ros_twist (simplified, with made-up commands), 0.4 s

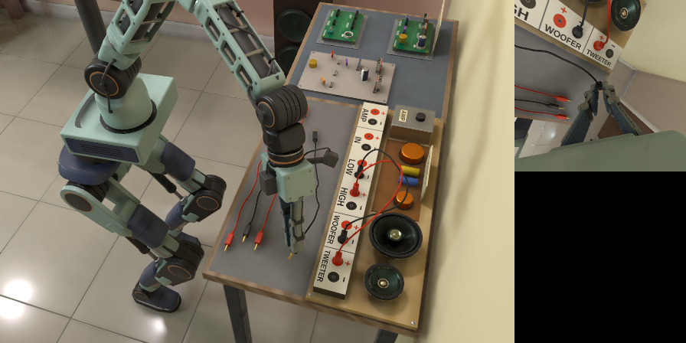R 539 -325 967, 15 -31 -94, 61 -72 33, 11. Base. Camera 630 -831 1801, -19 61 -77, 97 24 -5

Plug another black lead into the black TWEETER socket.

twist: {linear: {x: 0.061, y: -0.020, z: 0.003}, angular: {x: 0.37, y: -0.45, z: -0.42}}
gripper: {position: 0.000}
cmd_vel: {linear: {x: 0.000, y: 0.000}, angular: {z: 0.000}}
